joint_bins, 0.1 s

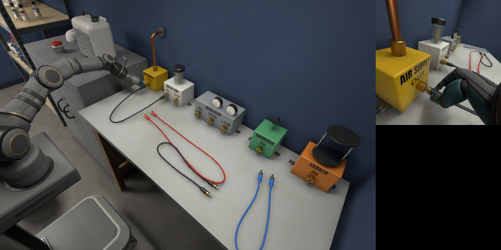R joints 142 -69 147 45 160 -60 -44, 683 130 44, 57 2 -82, 3 -100 0, 1, tips 12 31 104, 13 51 106, 5 37 53. Torso joints 465. Base. Camera 123 -667 651, 56 46 -69, 66 -75 3

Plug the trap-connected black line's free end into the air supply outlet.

127 129 128 130 128 129 128 0 125 117 133 126 140 133 128 128 128 128 128 128 128
